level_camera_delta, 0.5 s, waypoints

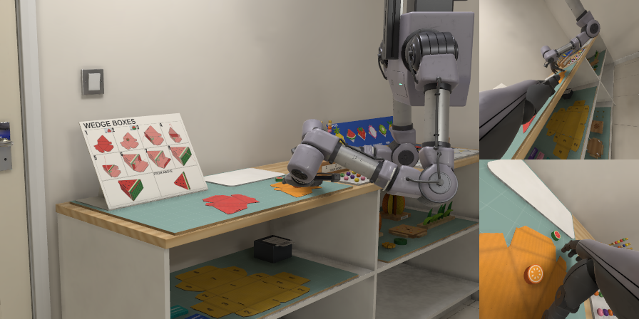R 243 467 2302, 24 97 10, -40 0 91, 96, tips 15 -27 115, 28 122 114, 5 124 115, -18 123 110, -43 115 94. L 184 422 1726, 1 94 34, -4 34 -94, 28, tips 56 -104 74, 30 -140 101, 5 -153 102, -20 -144 98, -44 -120 88. Base. Camera 1297, 0 17 99, 100 0 0

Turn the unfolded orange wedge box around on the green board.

R500509500t500497498i500500500m500500500r500500500l499503497 L500500500t500500500i500497496m500500500r500500500l499498497 B500500500
